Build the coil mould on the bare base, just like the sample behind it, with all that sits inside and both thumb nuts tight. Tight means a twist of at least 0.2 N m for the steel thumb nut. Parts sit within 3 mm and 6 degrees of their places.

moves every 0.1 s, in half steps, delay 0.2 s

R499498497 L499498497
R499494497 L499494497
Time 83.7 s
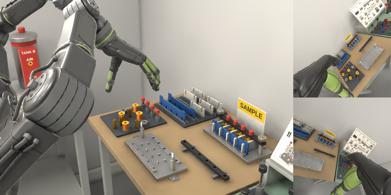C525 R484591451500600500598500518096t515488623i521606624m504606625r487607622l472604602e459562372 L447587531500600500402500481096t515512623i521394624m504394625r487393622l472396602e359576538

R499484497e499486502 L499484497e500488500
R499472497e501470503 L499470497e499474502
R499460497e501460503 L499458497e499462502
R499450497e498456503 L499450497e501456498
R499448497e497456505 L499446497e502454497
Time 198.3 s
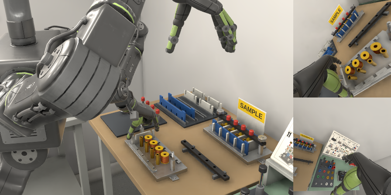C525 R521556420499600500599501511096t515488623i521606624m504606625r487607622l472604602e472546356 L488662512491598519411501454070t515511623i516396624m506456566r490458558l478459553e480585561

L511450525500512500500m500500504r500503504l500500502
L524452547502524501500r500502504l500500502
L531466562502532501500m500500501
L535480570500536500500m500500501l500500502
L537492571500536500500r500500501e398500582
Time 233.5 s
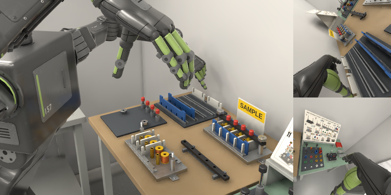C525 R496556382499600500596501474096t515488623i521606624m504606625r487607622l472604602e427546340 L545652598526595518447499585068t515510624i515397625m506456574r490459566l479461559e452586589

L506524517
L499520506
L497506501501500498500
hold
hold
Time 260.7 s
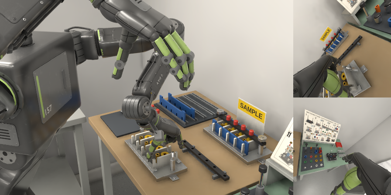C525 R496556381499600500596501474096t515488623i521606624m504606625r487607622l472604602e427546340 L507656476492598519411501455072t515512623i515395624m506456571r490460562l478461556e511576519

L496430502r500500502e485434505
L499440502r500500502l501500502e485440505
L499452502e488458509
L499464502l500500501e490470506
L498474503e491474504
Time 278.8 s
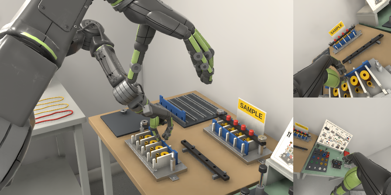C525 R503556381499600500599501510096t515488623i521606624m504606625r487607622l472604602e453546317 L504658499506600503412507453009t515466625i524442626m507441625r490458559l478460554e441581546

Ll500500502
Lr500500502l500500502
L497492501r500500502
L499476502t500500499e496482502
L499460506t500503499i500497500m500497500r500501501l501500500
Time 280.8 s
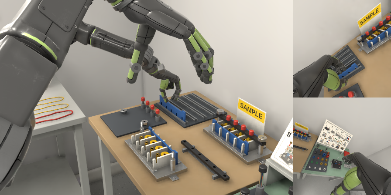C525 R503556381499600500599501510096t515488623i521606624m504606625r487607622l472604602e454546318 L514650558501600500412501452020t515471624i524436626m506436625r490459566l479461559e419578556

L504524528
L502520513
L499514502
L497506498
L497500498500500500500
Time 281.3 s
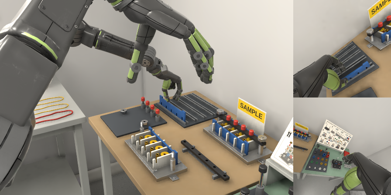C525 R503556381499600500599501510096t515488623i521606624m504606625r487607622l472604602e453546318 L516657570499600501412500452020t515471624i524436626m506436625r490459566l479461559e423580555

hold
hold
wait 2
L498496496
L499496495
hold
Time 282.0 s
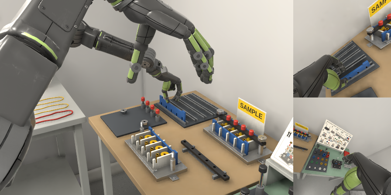C525 R503556381499600500599501510096t515488623i521606624m504606625r487607622l472604602e453546318 L516658570499600501412500452020t515471624i524436626m506436625r490459566l479461559e423580555

hold
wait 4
L498506499
L498516499
L498520499
L498520499
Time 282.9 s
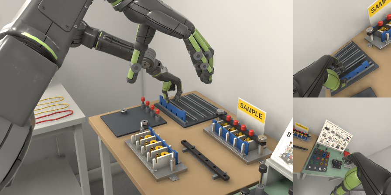C525 R503556381499600500599501510096t515488623i521606624m504606625r487607622l472604602e453546318 L516658570500600501412500452020t515471624i524436626m506436625r490459566l479461559e423581555

L497516498
L498508499
L498502499
hold
hold
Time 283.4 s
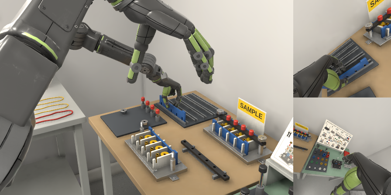C525 R503556381499600500599501510096t515488623i521606624m504606625r487607622l472604602e454546318 L516664570499600501412500452020t515471624i524436626m506436625r490459566l479461559e425583554

Lt500495500i500506500m500505500
hold
Li500506500m500505500
Lt500496501i500506500m500505500
Li500506500m500505500
Lt500496500i500507500m500506500
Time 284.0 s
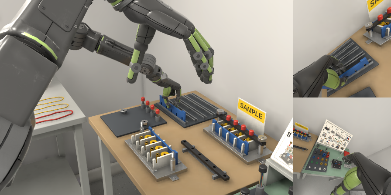C525 R503556381499600500599501510096t515488623i521606624m504606625r487607622l472604602e453546318 L516664570499600501412500452010t515466624i524441626m506441626r490459566l479461559e425583554

Lt500495499i500502499m500506499
Lt500494498i499503498m500501499
Lt501492497i498504497m500501498r500500497l500500498
Li499502498
Lr500500497l501500497
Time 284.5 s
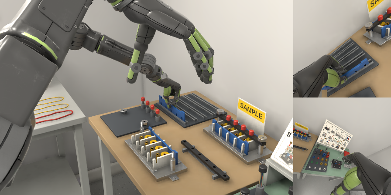C525 R503556381499600500599501510096t515488623i521606624m504606625r487607622l472604602e453546318 L516664570500600501412500452003t515465625i524447626m506447626r490459566l479461559e425583554

Li499504498r500500497
Ll501499498
hold
Lr500499498l500499498
L499494497
L498474496
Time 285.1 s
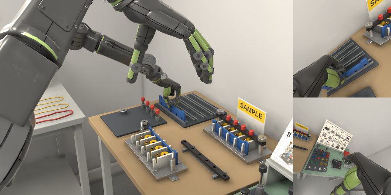C525 R503556381499600500599501510096t515488623i521606624m504606625r487607622l472604602e453546318 L516664570499600501412500452002t515463624i524445626m506445625r490459561l479460555e425583554

L497452494
L491438476
L482434452
L474446431
L469462414500502500500
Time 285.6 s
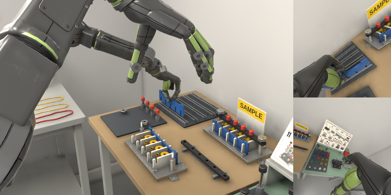C525 R503556381499600500599501510096t515488623i521606624m504606625r487607622l472604602e453546318 L515654566500600501412500452002t515463624i524446626m506445625r490458559l479460554e421580556

L468474404
L468480402
L464484400
L464484400500502500500e505492499
L464484400e520488493
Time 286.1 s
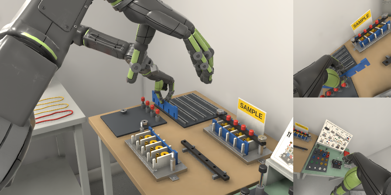C525 R503556381499600500599501510096t515488623i521606624m504606625r487607622l472604602e454546318 L507646542501600501412501453002t515463624i524446626m506445625r490458559l479460554e415579558

L466484401499502502500
L466486401
L465486402
L466488405500502500500
L466492408e560484473
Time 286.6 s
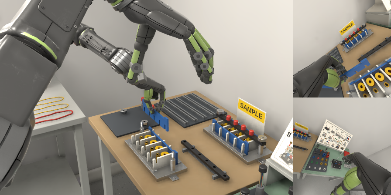C525 R503556381499600500599501510096t515488623i521606624m504606625r487607622l472604602e454546318 L498642515501600501411501454002t515463624i524446626m506445625r490458559l479460554e419577556

L470500417
L475512429
L484528453t501495499m500503499
L492536479
L494532494
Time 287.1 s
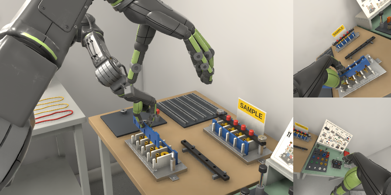C525 R503556381499600500599501510096t515488623i521606624m504606625r487607622l472604602e454546318 L490644493501600501411502454002t515463624i524446626m506445625r490458559l479460554e434575550

L496522500
L497510501
hold
hold
hold
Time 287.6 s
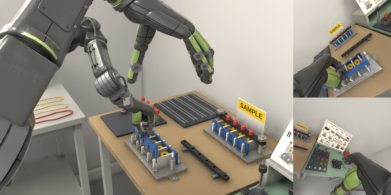C525 R503556381499600500599501510096t515488623i521606624m504606625r487607622l472604602e453546318 L489650491501600500411501454003t515463625i524446625m507445625r490458559l479460554e438579548

hold
L499498502
hold
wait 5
L498500499503496502500
L498504499505492503500
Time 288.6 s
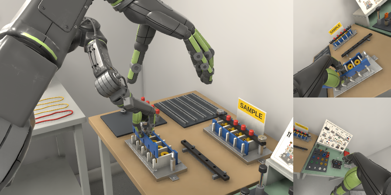C525 R503556381499600500599501510096t515488623i521606624m504606625r487607622l472604602e453546318 L490650491501600500411501454003t515463625i524446625m507445625r490458559l479460554e438579548

L501508498
L500508500502498501500
L497510501
L498512499
L498514499e508500495
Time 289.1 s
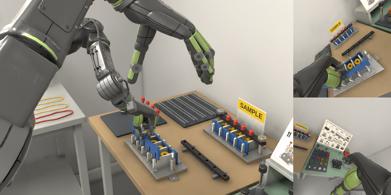C525 R503556381499600500599501510096t515488623i521606624m504606625r487607622l472604602e453546318 L490653492499600503413501451003t515463625i524446625m507445625r490458559l479460554e441579546

L498514499
L498514499
L497514501
L497508501
L497506501
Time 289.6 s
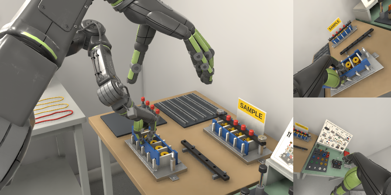C525 R503556381499600500599501510096t515488623i521606624m504606625r487607622l472604602e453545317 L490657491499600503413501451003t515463625i524446625m507445625r490458559l479460554e443581545

hold
hold
L498498499
hold
hold
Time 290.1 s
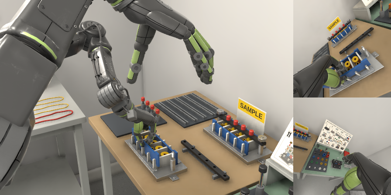C525 R503556381499600500599501510096t515488623i521606624m504606625r487607622l472604602e453545317 L490659492499600503413501451003t515463625i524446625m507445625r490458559l479460554e443582545

hold
hold
hold
Lt501494498i500503499m499503498
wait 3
Lt501497500i500501500m500501500
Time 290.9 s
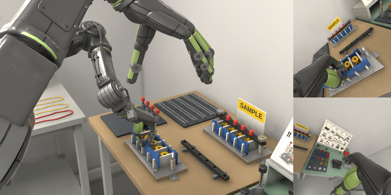C525 R503556381499600500599501510096t515488623i521606624m504606625r487607622l472604602e453545317 L490659492499600503413501451002t515463624i524446625m506445625r490458559l479460554e443582545

L498498499500502500500t499500500i499500500m501500500
Lt500502500i500498500m500498500
Lt500504500i500496500m500496500
L497498501500498500500t500504500i500493500m500495500r500500501l500500501
L497498501m500496500r500500502l500501502
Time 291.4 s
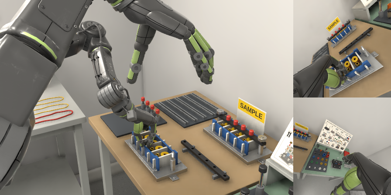C525 R503556381499600500599501510096t515488623i521606624m504606625r487607622l472604602e453545317 L490659491499600503412501452005t515465625i524445626m506444625r490458559l479460554e443582545

Lt500501500r500500503l501502503
Li500499500r500500503l501502503
hold
Lr500500502l500500502
L498492499r500500502
L500476500
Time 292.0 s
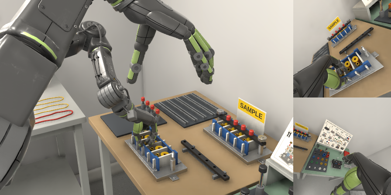C525 R503556381499600500599501510096t515488623i521606624m504606625r487607622l472604602e453545317 L490659492499600503413501451014t515468625i524439626m506439625r490459563l479462558e443582545

L504462500t500505500i500495500m500494501r500501501l500499501
L529460494t500509500i500491500m500490501r500501501
L559466491498502499500m500492500e524476479
L579482489
L589498487
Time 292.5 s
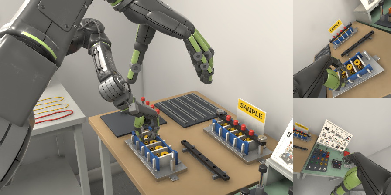C525 R503556381499600500599501510096t515488623i521606624m504606625r487607622l472604602e453545317 L493653491499600503413501451023t515472625i524434626m506434626r490459565l479461559e443579545

L592510487498502499500
L590514486
L587518486499502497500e542514457
L582520488499502497500e542514453
L572524489499502497500e534516458
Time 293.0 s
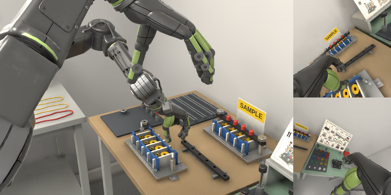C525 R504556381499600500599501510096t515488623i521606624m504606625r487607622l472604602e453546318 L515652488499600502412500452032t515477625i524430626m506430625r490460566l479461560e454579535

L559526491e530518462
L540532496
L524530498498500499500
L512524500
L502516501
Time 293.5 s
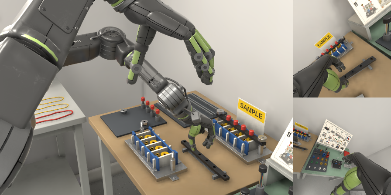C525 R503556381499600500599501510096t515488623i521606624m504606625r487607622l472604602e453546318 L536660485500600501411501454032t515477625i524430626m506430625r490460566l479461560e462583524

L497508501
L497502501
hold
hold
hold
